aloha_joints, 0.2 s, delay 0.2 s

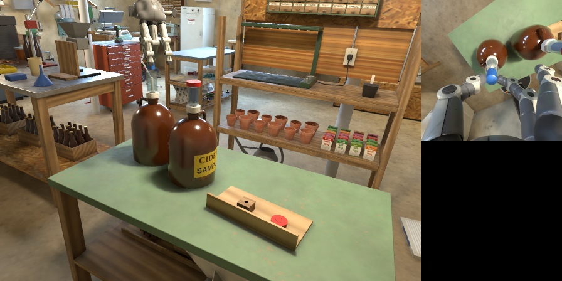R joints -48 50 -48 65 7 94 81, 680 269 395, 0 0 -100, -26 -97 0, 20, tips 0 -23 175, 30 98 175, 0 20 177, -30 95 177. Torso joints 903. Base. Camera 121 -600 538, 65 64 -41, 72 -69 4
[-0.841, 0.872, -0.838, 1.137, 0.125, 1.644, 1.421, 0.13, 0.000, -0.023, 0.175, 0.030, 0.098, 0.175, 0.000, 0.020, 0.177, -0.030, 0.095, 0.177, 0.903, 0.000, 0.000, 0.000]

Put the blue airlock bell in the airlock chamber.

[-0.838, 0.880, -0.834, 1.143, 0.137, 1.627, 1.423, 0.04, 0.000, -0.019, 0.174, 0.030, 0.097, 0.175, 0.000, 0.015, 0.176, -0.030, 0.096, 0.176, 0.902, 0.000, 0.000, 0.000]
